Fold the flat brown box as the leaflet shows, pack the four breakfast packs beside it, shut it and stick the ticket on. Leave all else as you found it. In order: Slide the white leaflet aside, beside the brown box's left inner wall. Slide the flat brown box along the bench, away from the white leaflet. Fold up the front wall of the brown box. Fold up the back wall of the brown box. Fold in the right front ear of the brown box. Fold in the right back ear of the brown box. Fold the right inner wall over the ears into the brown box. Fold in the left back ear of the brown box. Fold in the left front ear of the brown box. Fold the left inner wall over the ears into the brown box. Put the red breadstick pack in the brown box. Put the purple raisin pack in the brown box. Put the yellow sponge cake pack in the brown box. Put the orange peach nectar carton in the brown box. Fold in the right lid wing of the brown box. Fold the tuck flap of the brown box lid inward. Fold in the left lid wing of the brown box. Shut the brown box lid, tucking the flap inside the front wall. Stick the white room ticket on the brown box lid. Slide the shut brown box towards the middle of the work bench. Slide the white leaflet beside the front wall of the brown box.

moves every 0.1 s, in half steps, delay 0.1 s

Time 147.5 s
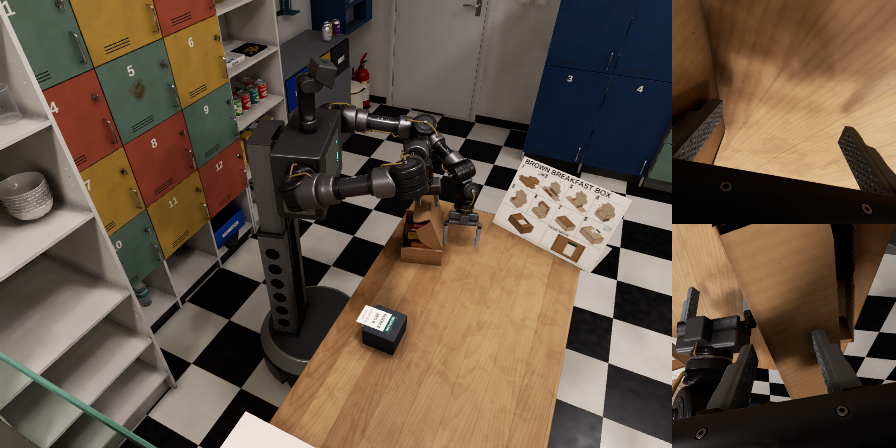C540 R574780600526595519405521523052e546699530 L611822590490587451598500481110e578736669

R467546508498504484500
R477544505497504488500
R488544503495504487500
R494544501495504487500
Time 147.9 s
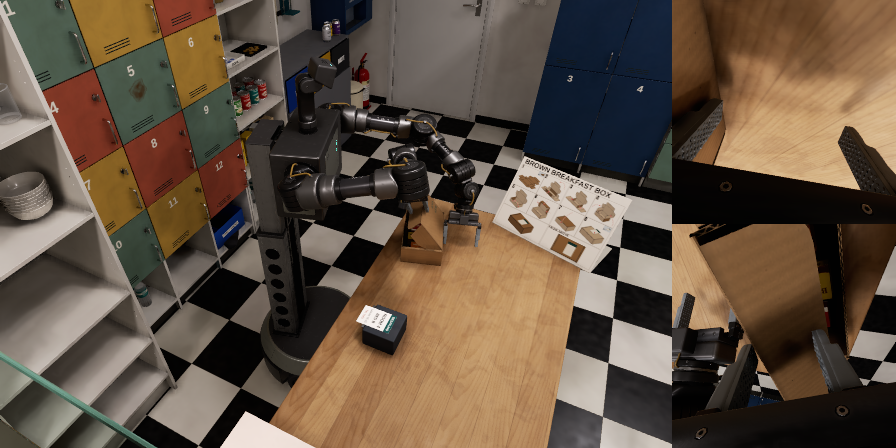C540 R569789602536592517409532525053e548703534 L611822590491587451598500481110e578736669

R498540500497502488500
R500538500497502488500
R498538500497504490500
R498536500
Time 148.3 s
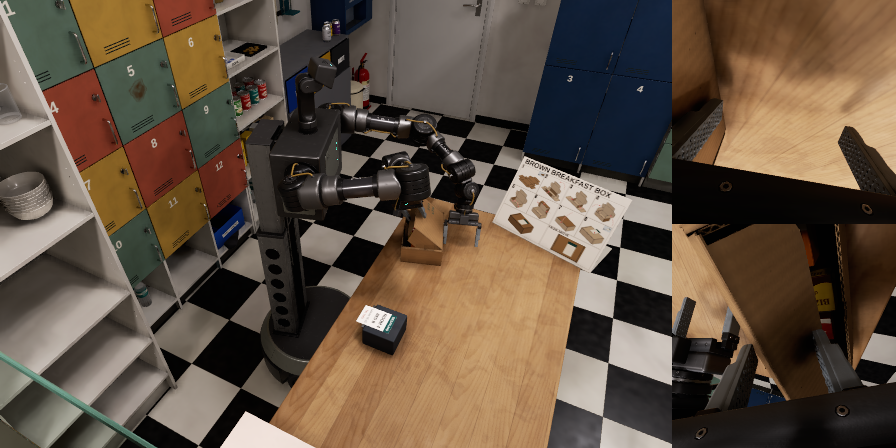C540 R568796602545588515412540527053e551708539 L611822590491587451598500481110e578736669

R498536500498502498497 L500500500
R498534500500500500496
R496528500500500500517e503516504
R496522500
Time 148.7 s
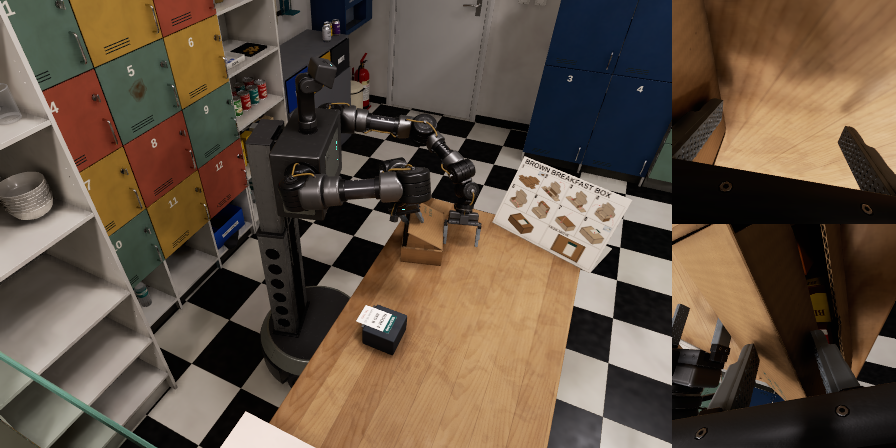C540 R566801602546588514413541527050e552712541 L611822591491587451598500481110e578736669

R494518501500500502529
R484516502
R475518505500500500512
R473524505
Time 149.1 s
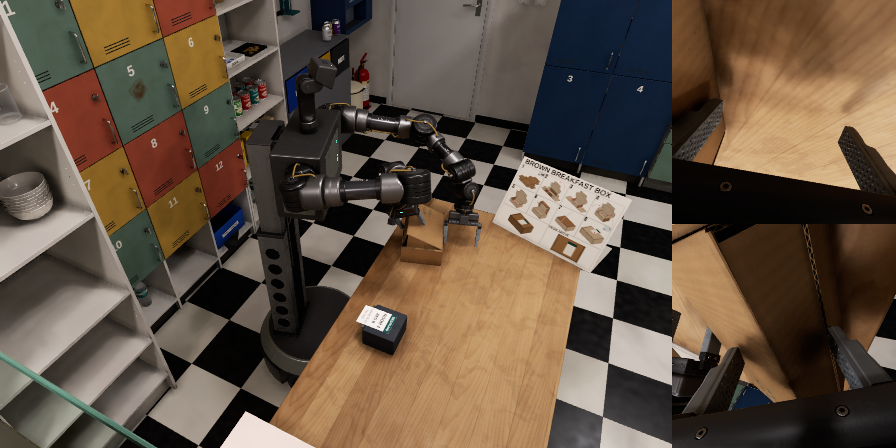C540 R563805603546588514413541527084e552715544 L611822590490587451598500481110e578736669

R479528506
R490530503
R494532501
R498530500
